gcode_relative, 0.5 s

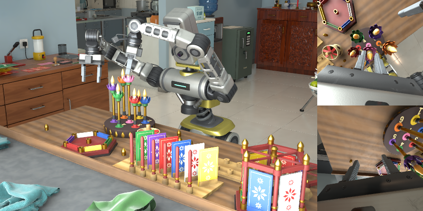R 443 -278 221, 19 10 -98, -47 88 0, 66. L 381 -83 281, 14 -16 -98, -73 -68 0, 25. Base. Camera 1665 1307 680, -70 -66 -29, -68 73 -1

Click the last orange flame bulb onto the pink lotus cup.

T2 G91 G1 X-18.4 Y31.5 Z60.3
